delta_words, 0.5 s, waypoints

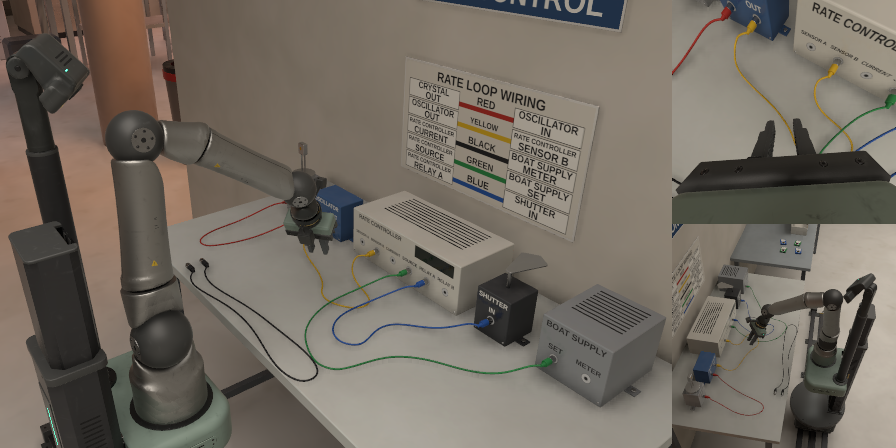R -45 746 1332, 17 88 44, 95 -2 -32, 25. Base. Camera 846, 0 46 89, 100 0 0

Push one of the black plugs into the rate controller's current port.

R left 165 down 2 away 39 ccw 32 tipleft 1 B500500500
